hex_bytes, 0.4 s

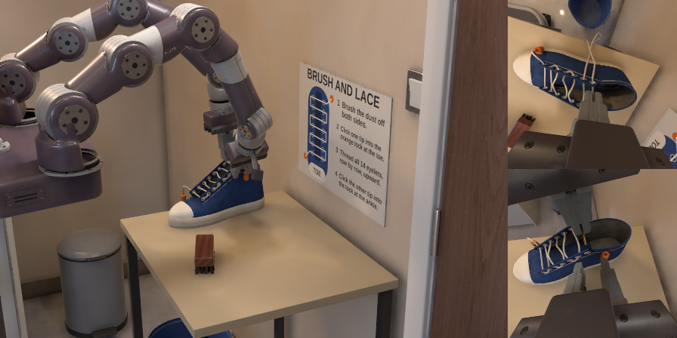R -39 642 1733, -17 75 64, 90 -15 41, 26. L -76 623 1795, 6 100 4, 86 -8 51, 2. Base. Camera 782, 0 35 94, 100 1 0

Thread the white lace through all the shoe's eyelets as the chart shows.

8057FD804800800800B997FF7ED83D800800800FF9800800800
